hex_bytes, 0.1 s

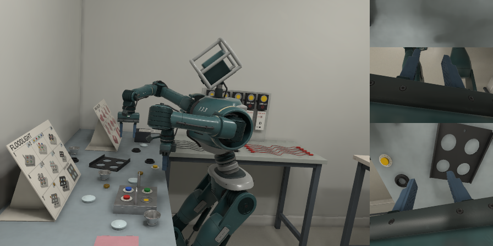R -268 402 1528, 0 100 -1, -98 0 -18, 55. L -49 490 1346, 1 100 0, 10 0 99, 40. Base. Camera 574, 2 20 98, 100 -9 0

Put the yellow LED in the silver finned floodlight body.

8008008008008008007FC800800800800800800A2A80C78E7DF
